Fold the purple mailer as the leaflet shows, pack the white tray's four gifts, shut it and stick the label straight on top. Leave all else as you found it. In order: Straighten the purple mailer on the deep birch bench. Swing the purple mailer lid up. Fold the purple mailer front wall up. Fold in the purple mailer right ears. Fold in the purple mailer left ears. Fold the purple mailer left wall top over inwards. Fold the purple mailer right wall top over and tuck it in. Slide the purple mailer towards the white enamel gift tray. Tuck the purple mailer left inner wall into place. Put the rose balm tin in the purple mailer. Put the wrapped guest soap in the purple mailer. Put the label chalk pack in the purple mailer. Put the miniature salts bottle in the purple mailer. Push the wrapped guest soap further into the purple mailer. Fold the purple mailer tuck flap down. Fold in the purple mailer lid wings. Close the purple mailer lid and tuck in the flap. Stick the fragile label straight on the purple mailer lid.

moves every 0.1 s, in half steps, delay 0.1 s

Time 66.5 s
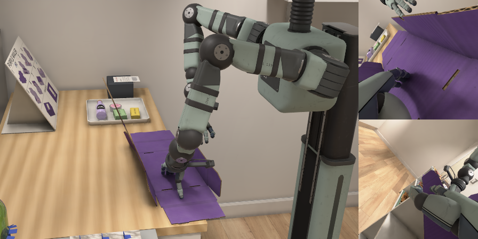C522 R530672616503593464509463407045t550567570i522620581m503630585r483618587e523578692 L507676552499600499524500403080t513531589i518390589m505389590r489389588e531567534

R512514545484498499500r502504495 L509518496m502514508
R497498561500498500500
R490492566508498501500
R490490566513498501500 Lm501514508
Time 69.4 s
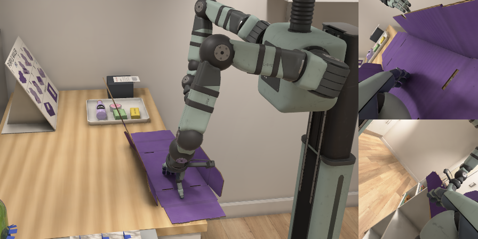C522 R528671646504595469513469406081t516470591i517610589m503610591r489612588e533568701 L507676552499600500522501403080t513531589i518390589m503389591r489389588e531567533

R498494501504498502500t497502500i500497502m500498502r500496503
R493482515518494505500t499505504i500494505m500494505r500493505e496458483
R488470528531488505500t500509507i500491507m500491507r500490507e490432465
R486464532535486507500t500510507i500490508m500489508r500489508
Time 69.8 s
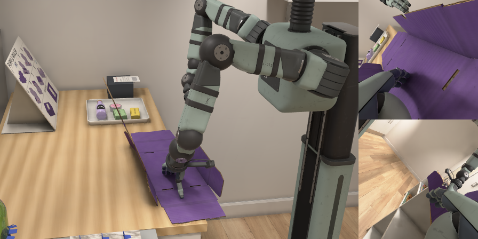C522 R527668648503597477516477404081t513472593i517606592m503607594r490607591e532560698 L507676553499600500522500403080t513531589i518390589m503390591r489389588e531567534

R483466534535486507500t500508505i500489508m500489508r500489508
R468470535535486507500t500505503i500489507m500489507r500489507
R448480530529488506500t500504502i500494503m500495503r500495503 L505512494
R419496518517494503500t500504502i500494503m500494502r500495502 L505498494
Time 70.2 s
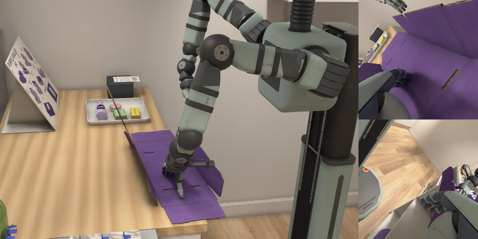C522 R519661657498600504528504404081t513483599i517593602m504593604r490593601e530546687 L507676553499600500523500403080t513531589i518390589m503389590r489389588e531567534

R399510503t500506503m500497501 L504484495m500514508
R394512484t500503502i500498501 L502474503
R397508472t500495498i501500500m500501500r500501500 L501472519493498497500m500507503
R399506464t500498499i501499500m500499500r500500501 L497480544496496498500m500494497e506474523
